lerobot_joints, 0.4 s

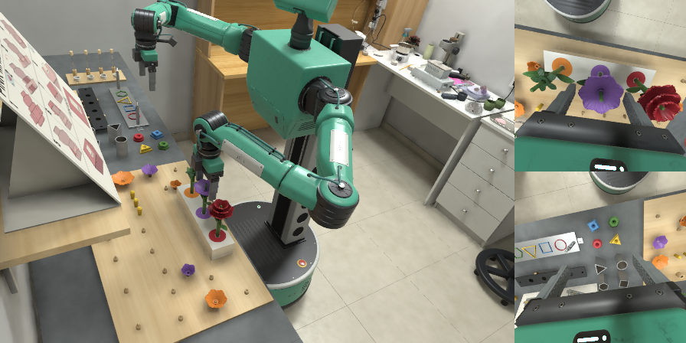R joints 95 57 -80 118 -81 102 -117, 496 -264 267, 0 0 -100, 2 100 0, 110. L joints 81 55 -79 122 87 -97 66, 484 240 169, 0 1 -100, 1 100 1, 83. Torso joints 613. Base. Camera 880 1002 922, -47 -63 -62, -86 50 15
{"right_j1.pos": 95.3, "right_j2.pos": 56.9, "right_j3.pos": -79.5, "right_j4.pos": 117.6, "right_j5.pos": -80.6, "right_j6.pos": 101.5, "right_j7.pos": -117.2, "right_grip.pos": 100, "left_j1.pos": 81.2, "left_j2.pos": 54.9, "left_j3.pos": -78.5, "left_j4.pos": 121.9, "left_j5.pos": 87.3, "left_j6.pos": -96.9, "left_j7.pos": 65.6, "left_grip.pos": 76, "t1.pos": 613.2, "forward.pos": 0.0, "left.pos": 0.0, "turn_left.pos": 0.0}

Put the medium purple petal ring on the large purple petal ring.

{"right_j1.pos": 95.3, "right_j2.pos": 56.9, "right_j3.pos": -79.6, "right_j4.pos": 117.5, "right_j5.pos": -80.6, "right_j6.pos": 101.5, "right_j7.pos": -117.2, "right_grip.pos": 100, "left_j1.pos": 85.9, "left_j2.pos": 51.7, "left_j3.pos": -75.1, "left_j4.pos": 120.3, "left_j5.pos": 93.0, "left_j6.pos": -102.0, "left_j7.pos": 64.4, "left_grip.pos": 76, "t1.pos": 613.0, "forward.pos": -0.1, "left.pos": 0.0, "turn_left.pos": 0.0}
